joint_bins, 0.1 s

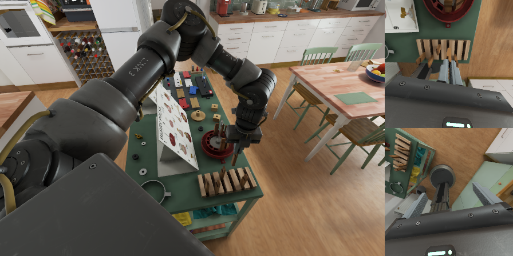R joints 135 38 -84 139 -81 49 -162, 321 -216 494, 0 0 -100, 0 -100 0, 110. L joints 106 16 -124 102 -58 9 31, 518 147 212, 1 0 -100, 60 -80 1, 5. Torso joints 919. Base. Head 38 46. Camera 113 50 736, 54 43 -72, 62 -78 0

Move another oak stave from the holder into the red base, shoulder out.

128 128 128 128 128 128 128 255 135 132 124 125 128 136 104 0 128 128 128 128 128 128
